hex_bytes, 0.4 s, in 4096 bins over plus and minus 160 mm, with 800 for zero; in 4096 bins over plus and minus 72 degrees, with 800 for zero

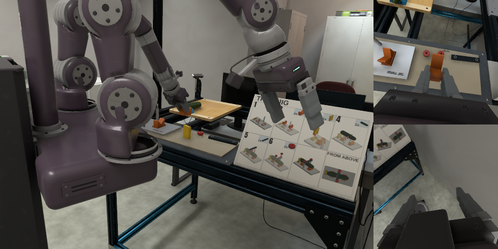R 228 151 537, 47 88 2, 38 -17 -91, 94. L -1 313 1198, 37 76 53, 82 1 -57, 27. Base. Camera 477, 1 31 95, 100 -4 0

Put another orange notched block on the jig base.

8008008008008008000008D23C46808047577F6FFF800800800
